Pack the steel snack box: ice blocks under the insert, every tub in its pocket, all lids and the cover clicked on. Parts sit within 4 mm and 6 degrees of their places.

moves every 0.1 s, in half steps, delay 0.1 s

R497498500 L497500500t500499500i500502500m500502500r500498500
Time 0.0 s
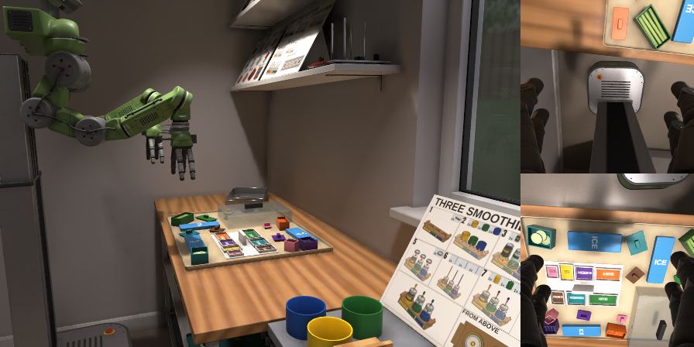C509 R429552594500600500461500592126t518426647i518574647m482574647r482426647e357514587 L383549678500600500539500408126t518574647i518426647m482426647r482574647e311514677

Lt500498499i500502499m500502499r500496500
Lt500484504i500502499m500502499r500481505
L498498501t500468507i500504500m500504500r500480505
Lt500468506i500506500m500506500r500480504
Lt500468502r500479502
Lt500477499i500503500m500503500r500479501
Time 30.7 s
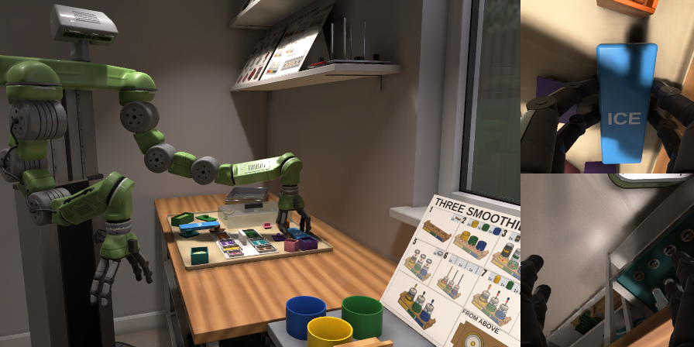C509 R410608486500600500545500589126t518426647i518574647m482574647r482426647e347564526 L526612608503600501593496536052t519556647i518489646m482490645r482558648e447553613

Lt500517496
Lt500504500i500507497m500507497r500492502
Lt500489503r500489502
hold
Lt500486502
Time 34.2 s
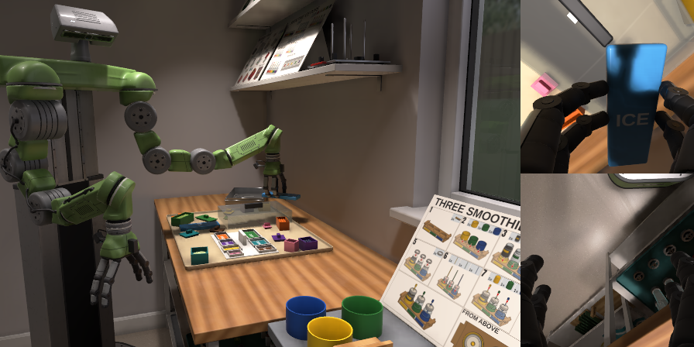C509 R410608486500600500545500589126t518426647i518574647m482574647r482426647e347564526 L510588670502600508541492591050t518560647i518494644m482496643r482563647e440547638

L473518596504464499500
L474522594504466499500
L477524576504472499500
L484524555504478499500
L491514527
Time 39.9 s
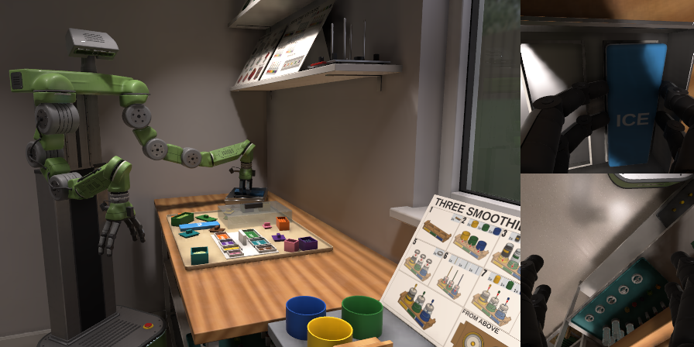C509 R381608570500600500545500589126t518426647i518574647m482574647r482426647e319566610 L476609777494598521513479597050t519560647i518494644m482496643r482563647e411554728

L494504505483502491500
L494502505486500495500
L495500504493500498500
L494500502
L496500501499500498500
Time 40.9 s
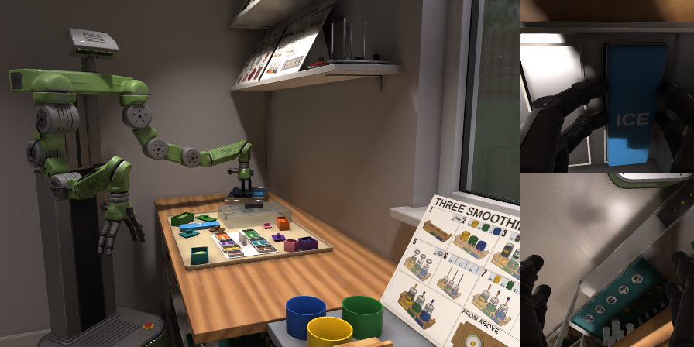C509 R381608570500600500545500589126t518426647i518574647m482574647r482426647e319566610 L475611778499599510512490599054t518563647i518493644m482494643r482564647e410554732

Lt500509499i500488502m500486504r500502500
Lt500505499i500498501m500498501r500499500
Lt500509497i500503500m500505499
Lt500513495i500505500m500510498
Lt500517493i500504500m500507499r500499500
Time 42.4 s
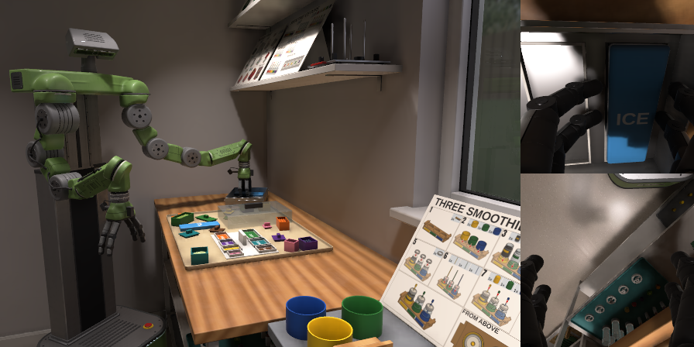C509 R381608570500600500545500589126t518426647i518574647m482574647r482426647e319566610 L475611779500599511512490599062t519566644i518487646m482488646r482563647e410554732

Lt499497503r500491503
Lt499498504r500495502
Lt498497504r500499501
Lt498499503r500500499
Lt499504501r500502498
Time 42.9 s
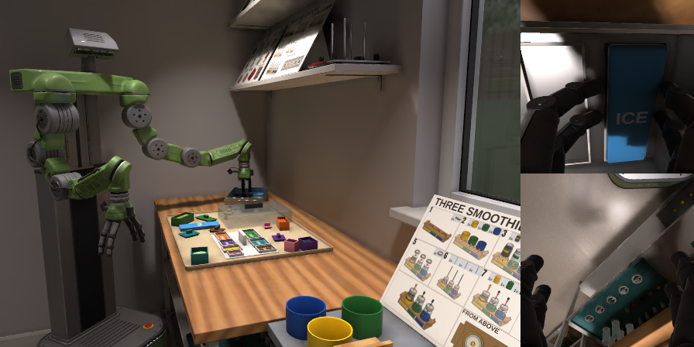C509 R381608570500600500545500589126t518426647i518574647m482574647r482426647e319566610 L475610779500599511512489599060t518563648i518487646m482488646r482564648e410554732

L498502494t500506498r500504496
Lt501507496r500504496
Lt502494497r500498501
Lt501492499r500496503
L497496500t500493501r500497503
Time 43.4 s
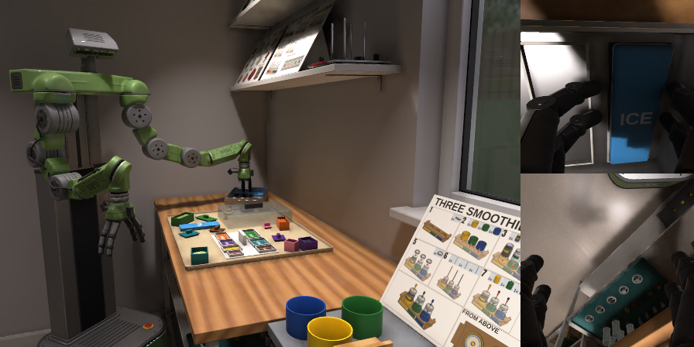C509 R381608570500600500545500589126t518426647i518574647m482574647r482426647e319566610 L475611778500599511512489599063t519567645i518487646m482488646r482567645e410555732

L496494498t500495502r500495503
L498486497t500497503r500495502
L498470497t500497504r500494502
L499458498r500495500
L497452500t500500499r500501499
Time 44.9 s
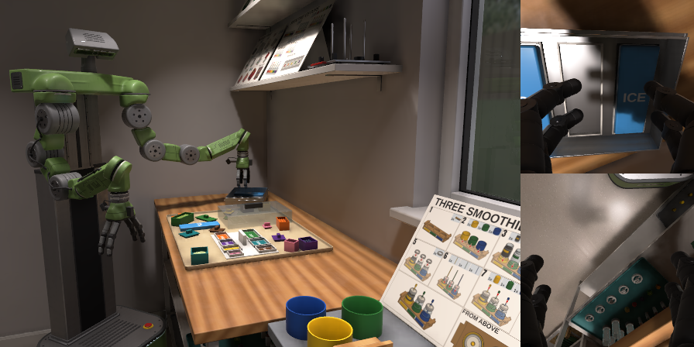C509 R381608570500600500545500589126t518426647i518574647m482574647r482426647e319566610 L473595772500599511510489599063t518543647i518464647m482464647r482556646e409551730

L467490392497490500500t500497500r500487500
L466496390496490501500t500499500i500501500m500501500r500499501
L467498392496490501500t500491499i500513498m500513498r500489500
L465498393497490502500t500499500i500499500m500499500r500497500
L465496393495490504500i500497500m500497500r500496500
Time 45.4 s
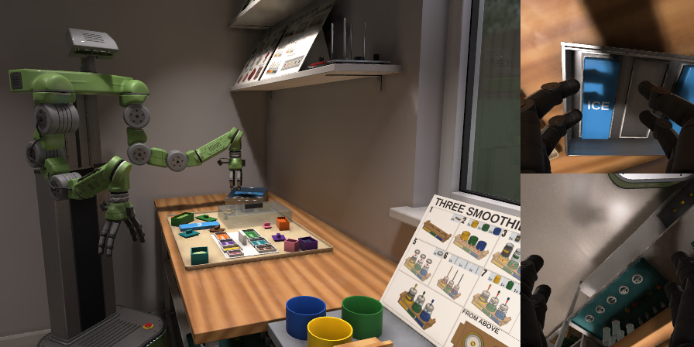C509 R381608570500600500545500589126t518426647i518574647m482574647r482426647e319566610 L465594744500600509501491600053t518537646i518467646m482467646r482543647e398556716

L467496392494490502500r500498500
L467496392496490501500
L465496393496490501500
L465498393496490501500
L467498392496490501500
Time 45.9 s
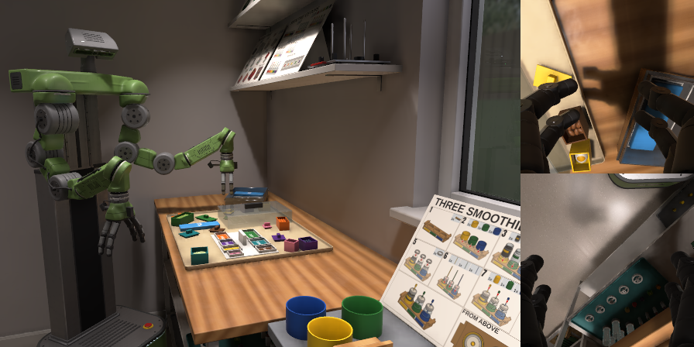C509 R381608570500600500545500589126t518426647i518574647m482574647r482426647e319566610 L457593715499600506492494599061t518539647i518461647m482462647r482539647e387558705

L467496392496490501500
Re500502500 L465496393496490501500e467482477
L465498393496490501500e474490480
L465498393496490501500e483500481
L465498393497490500500e487504480
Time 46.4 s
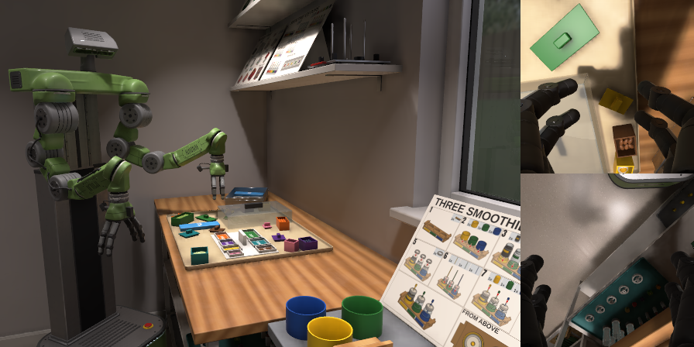C509 R381608569500600500545500589126t518426647i518574647m482574647r482426647e319566610 L448592687499600504483496598061t518539647i518461647m482461647r482539647e378556698

L467496392496492498500e493500478
L467496392494492499500e499500476
L465496393496490501500e502500476
L467496394496490501500e506498472
L469496398494490499500e507498470
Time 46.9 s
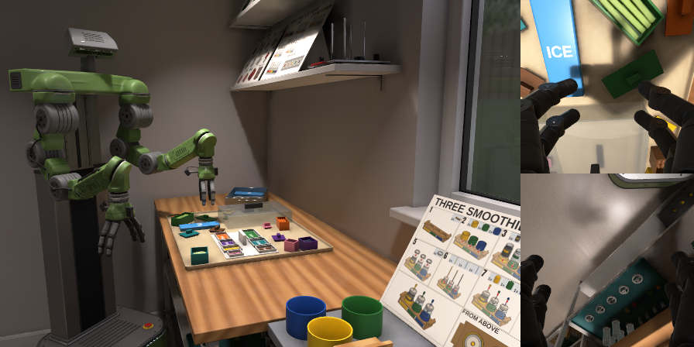C509 R381608569500600500545500589126t518426647i518574647m482574647r482426647e319566610 L440591658499600503475497597061t518539647i518461647m482461647r482539647e376556692

L473496412496492498500e508498471
L477496434497494500500e507496477
L486498465e503496488
L494498489e502498496
Le500502500
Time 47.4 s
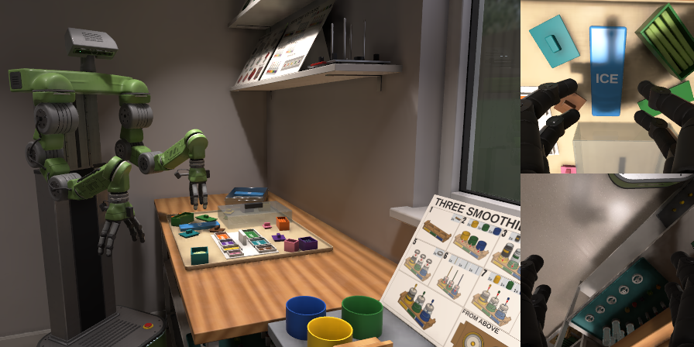C509 R381608569500600500545500589126t518426647i518574647m482574647r482426647e319566610 L434591641500600501469499595061t518539647i518461647m482461647r482539647e378554685

hold
L498504501
L498524501e495512504
L500546503e490522507
L500566503
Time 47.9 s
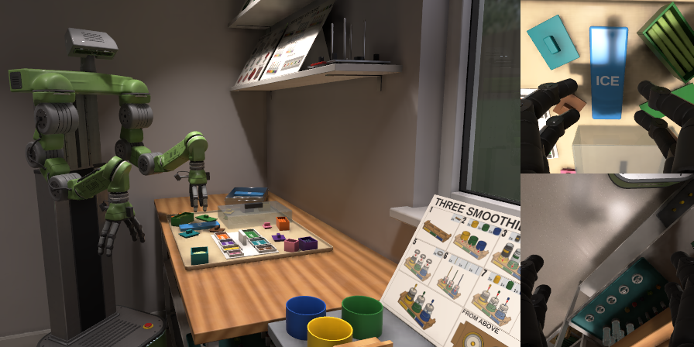C509 R381608569500600500545500589126t518426647i518574647m482574647r482426647e319566610 L434596641500600501470499595061t518539647i518461647m482461647r482539647e377557686

L498570501
L498558501499500498500
L498542501
L498528501
L498518501
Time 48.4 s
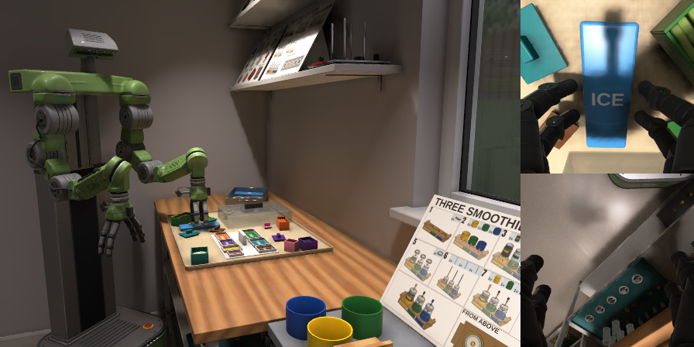C509 R381608569500600500545500589126t518426647i518574647m482574647r482426647e319566610 L434610641500600500469500595061t518539647i518461647m482461647r482539647e376566687

L498508501
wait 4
L500500503
hold
hold
Lt500499500i500501500m500501500
Lt500495500i500505500m500505500r500495500
hold
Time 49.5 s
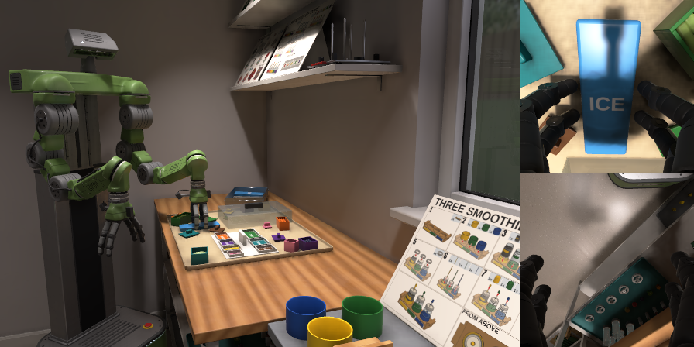C509 R381608569500600500545500589126t518426647i518574647m482574647r482426647e319566610 L435612641500600500469500595061t518539647i518461647m482461647r482539647e375566687

Lt500495500i500505500m500505500r500495500
Lt500496500i500505500m500505500r500495500
Lt500495499i500507499m500507499r500493499
Lt500488497i500517496m500517496r500483496
Lt500482495i500526493m500526493r500475493
Li500526493m500526493r500475493
hold
L498496501
L498478501
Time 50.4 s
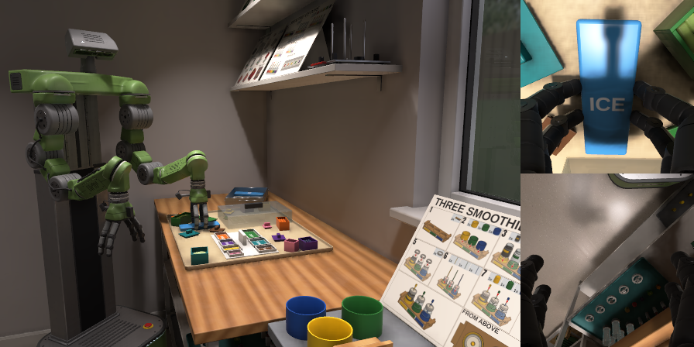C509 R381608569500600500545500589126t518426647i518574647m482574647r482426647e319566610 L435612641500600500469500595050t518533646i518467646m482467646r482533646e375567687

L498452501
L504428512
L510414530500502500500
Re500502500 L520426558500506500500e501442517
L529456586500508500500
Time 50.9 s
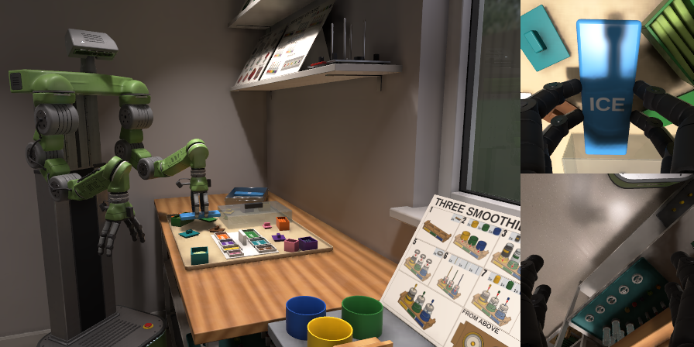C509 R381608569500600500545500589126t518426647i518574647m482574647r482426647e319567610 L436596645501600499471501596050t518533646i518467646m482467646r482533646e376556689

L535482602501510502500
L537496607501510502500e504500525
Re498492501 L537498607502510499500e504508512
L537500607502510499500
L537498607503510500500
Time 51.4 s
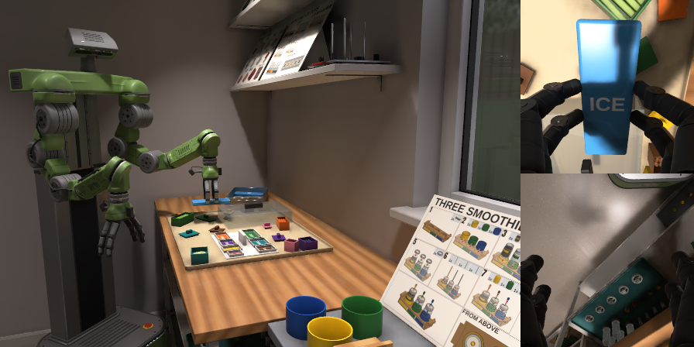C509 R381608570500600500545500589126t518426647i518574647m482574647r482426647e319566610 L445592669500600499478501598050t518533646i518467646m482467646r482533646e376555695

L537500607503510500500
L537498607502510499500
L537500607502510499500
L537502607502510499500
L537502607502510499500
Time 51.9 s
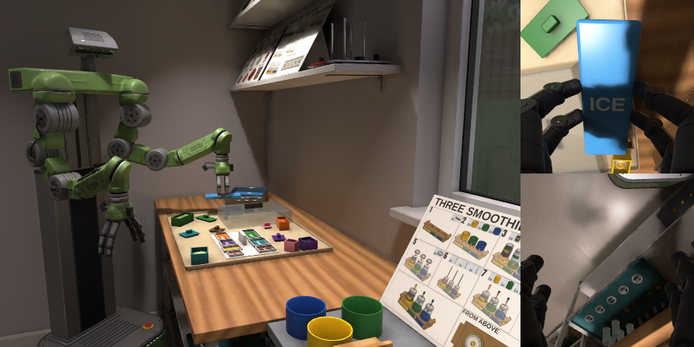C509 R381608570500600500545500589126t518426647i518574647m482574647r482426647e319566610 L455593698500600499488501599050t518533646i518467646m482467646r482533646e382552700

L537502607502510499500
L537502607502510499500
L537502607503510498500
L537502607503510498500
Re502502499 L536502606502510499500e547480545
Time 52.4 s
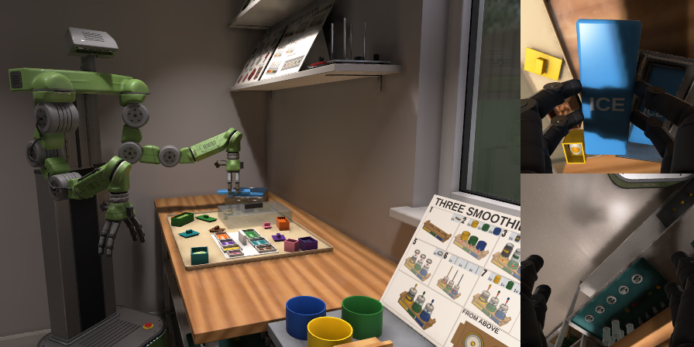C509 R381608570500600500545500589126t518426647i518574647m482574647r482426647e319566610 L465594726499600499497501600050t518533646i518467646m482467646r482533646e393550709

L536502606502510499500e548478549
L536502606503510498500e548478552
L537502607503510498500
L533504596502510496500
L526510576502508496500
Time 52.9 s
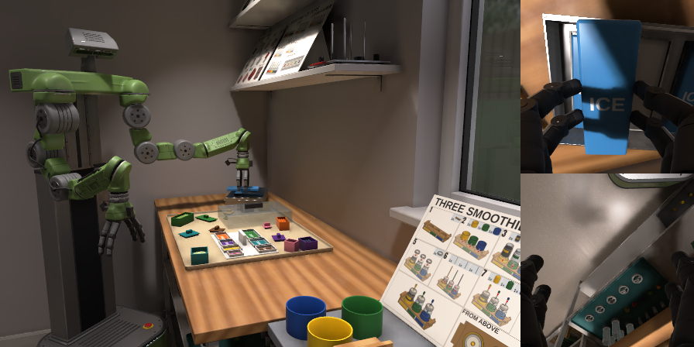C509 R381608570500600500545500589126t518426647i518574647m482574647r482426647e319566610 L475596755499600499506501600050t518533646i518467646m482467646r482533646e407544723

L517510548
hold
L500496503
hold
hold
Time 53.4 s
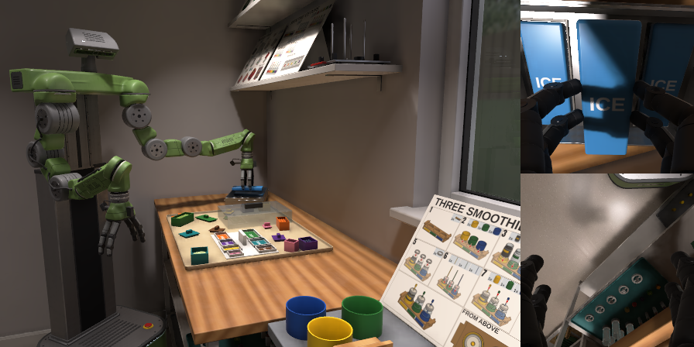C509 R381608570500600500545500589126t518426647i518574647m482574647r482426647e319566610 L480598766500600500510500600050t518533646i518467646m482467646r482533646e412541730

hold
L498506501492502496500
L498514501484502492500
L498524501484502492500
L499530498488502494500
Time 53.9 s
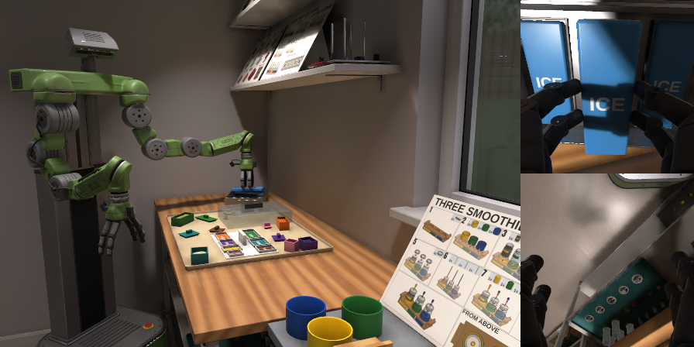C509 R381608570500600500545500589126t518426647i518574647m482574647r482426647e319566610 L480599766503600494511505599050t518533646i518467646m482467646r482533646e411542731

L498528497
L499520496
L499518496
L497516500
L492510506499500498500
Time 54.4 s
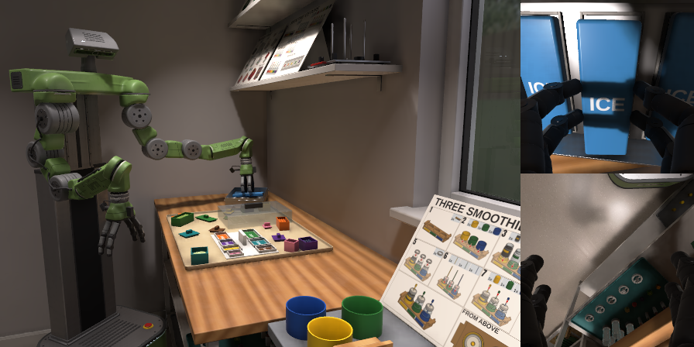C509 R381608570500600500545500589126t518426647i518574647m482574647r482426647e319566610 L480607765505599489512511599050t518533646i518467646m482467646r482533646e411545733

L489502511
L490500507506500501500
L496502501512500503500
L498504497518500507500
L501506494519500508500
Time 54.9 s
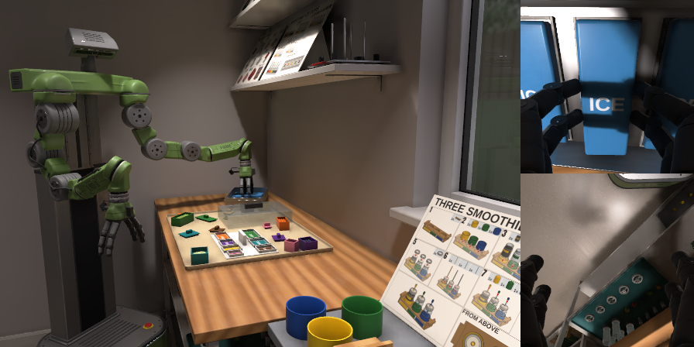C509 R381608570500600500545500589126t518426647i518574647m482574647r482426647e319566610 L479609766504600492512508599050t518533646i518466646m482467646r482533646e410547732

L502504496512500506500
L502500496507500502500
L500498497504500502500
hold
hold
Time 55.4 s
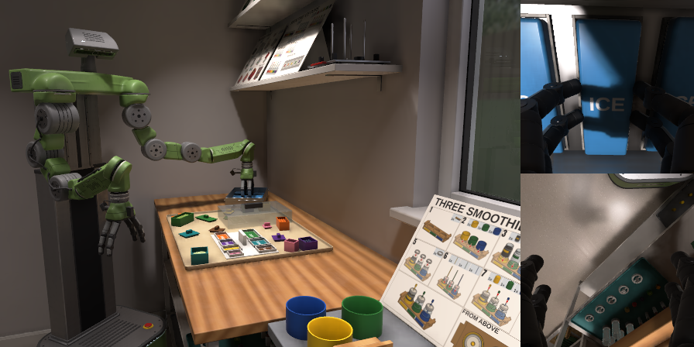C509 R381608570500600500545500589126t518426647i518574647m482574647r482426647e319566610 L480611766500600502511498599050t518533646i518467646m482467646r482533646e411548729

hold
hold
L496496498
hold
L498496497
hold
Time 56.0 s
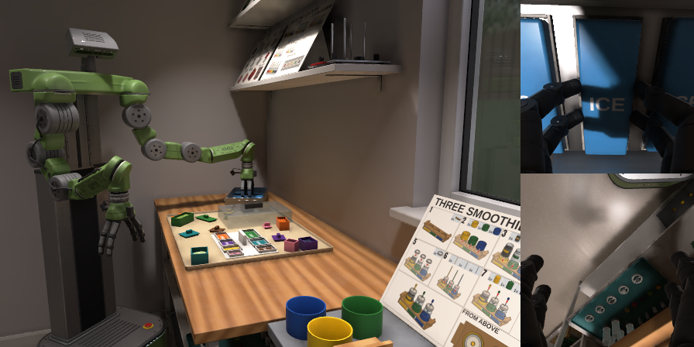C509 R381608570500600500545500589126t518426647i518574647m482574647r482426647e319566610 L480611766499600502511498599050t518533646i518467646m482467646r482533646e411548729

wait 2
L497498500t500491498i500513497m500513497r500487497
Lt500500499i500501500m500501500r500499500
L497500500t500501500i500499500m500499500r500501500
Lt500501500i500499500m500499500r500501500
Lt500501500i500498500m500498500r500502500
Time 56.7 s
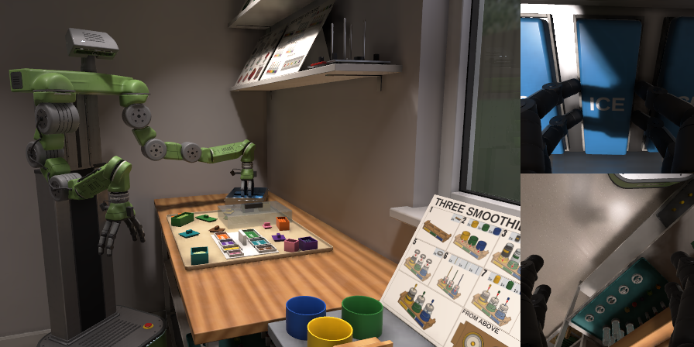C509 R381608570500600500545500589126t518426647i518574647m482574647r482426647e319566610 L480611765499600502511498599054t518535646i518465647m482465647r482535646e411548729

L499492498t500502500i500498500m500498500r500502500
L499476498t500505500i500496500m500496500r500504500
L496460498t500504500
L496452498
L497456500
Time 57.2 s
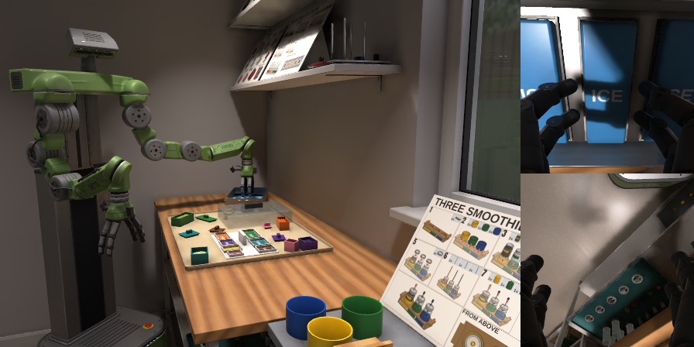C509 R381608570500600500545500589126t518426647i518574647m482574647r482426647e319566610 L480604765500600502511498599063t518539646i518461646m482461647r482539646e411545728

L497472500
hold
hold
hold
L498478481500504500500t500497500i500503500m500503500r500497500
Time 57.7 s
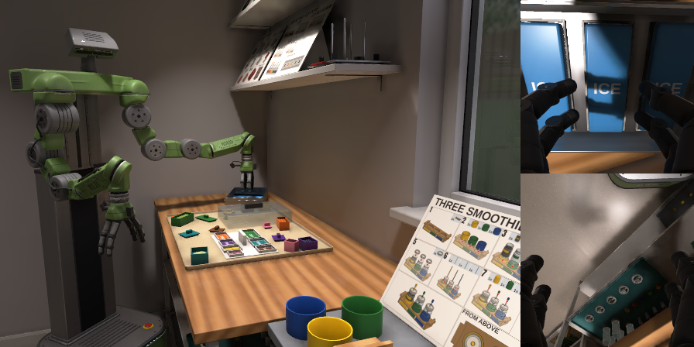C509 R381608570500600500545500589126t518426647i518574647m482574647r482426647e319566610 L480601765499600502511498599063t518540646i518461646m482461646r482539646e411544729

L495460458500510500500t500492500i500508500m500508500r500492500
L492462428500516500500t500488500i500512500m500512500r500488500
L490474402500522500500t500489500i500512500m500512500r500488500
L492484388498524501500t500489500i500512500m500512500r500488500
L492490385498526501500t500499500i500502499m500502499r500498499
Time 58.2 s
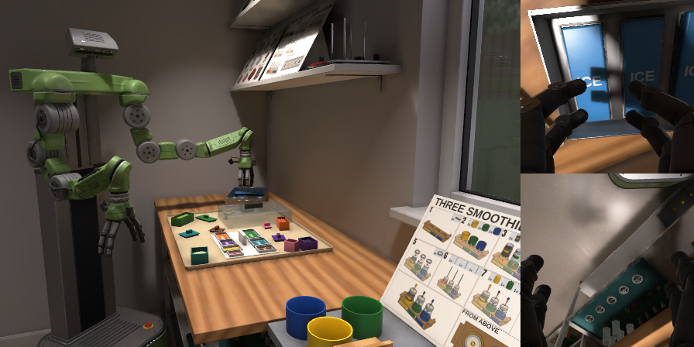C509 R381608570500600500545500589126t518426647i518574647m482574647r482426647e319566610 L478594748500600502525498597039t518527646i518472647m482473647r482527647e408544721

L490494386498526501500t500494498i500510497m500510497r500490497
L490494386498526501500t500497500i500504500m500504500r500496500
L490494386498526501500t500497501i500503501m500503501r500497501
L490494386498526501500t500498502i500501502m500500502r500500502
L490494386497526500500t500497500i500505499m500505499r500495499
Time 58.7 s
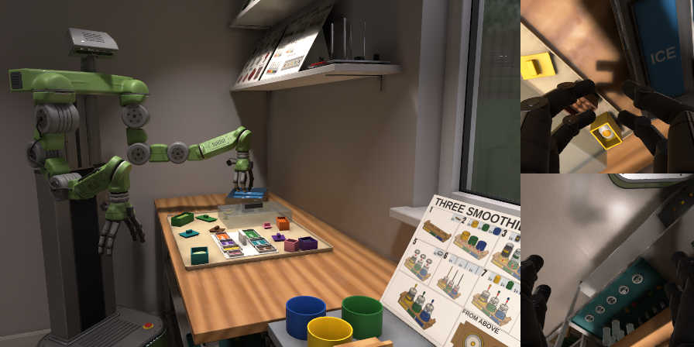C509 R381608570500600500545500589126t518426647i518574647m482574647r482426647e319566610 L477592718500600502547498588026t518522646i518480646m482480646r482520646e402546708

Re502502499 L490492386497524500500t500489496i500516494m500516494r500484494e491492462
L492494388498524501500t500499500i500499500m500500501r500500501
L492494388498526501500t500502501i500495502m500496502r500504502
L492494388498526501500
L490492389497526500500
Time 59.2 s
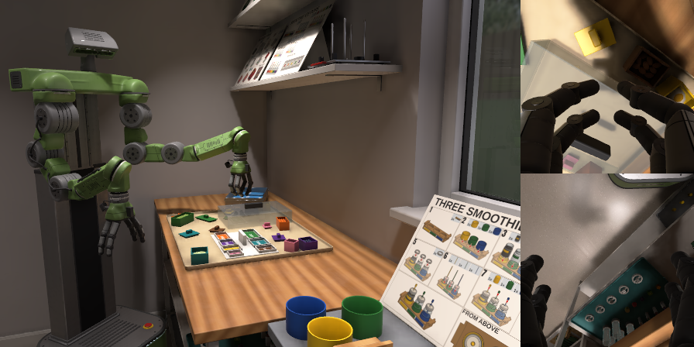C509 R381608570500600500545500589126t518426647i518574647m482574647r482426647e319566610 L475591687500600502566499575020t518518646i518482646m482483646r482517646e400545697

L490494389497526500500i500499500r500502500
L492494388497526500500m500499500
L492496388497524500500
L490498389497524500500
L490500389498526501500
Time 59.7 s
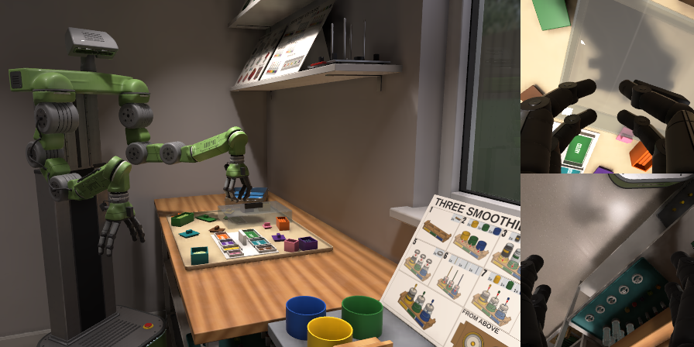C509 R381608570500600500545500589126t518426647i518574647m482574647r482426647e319566610 L473590657500600501582499557023t518519647i518481646m482481647r482520647e402544685

L492500388498526501500
L493500389497526500500
L493500392497524500500
L492500408499520498500
L493498429498516497500
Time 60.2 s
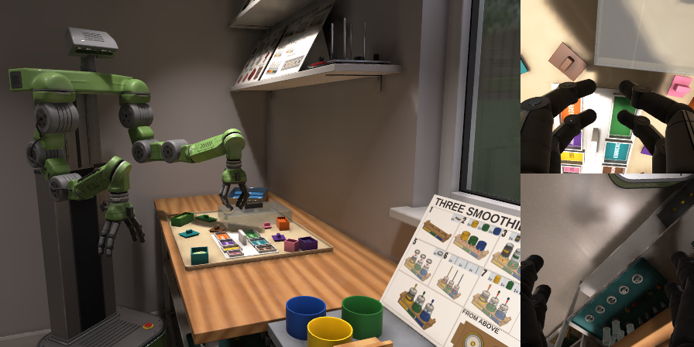C509 R381608569500600500545500589126t518426647i518574647m482574647r482426647e319566610 L471591627499600501593501537023t518519647i518481646m482481647r482520647e407540670

L496498462
L499498488497502500500
hold
hold
hold
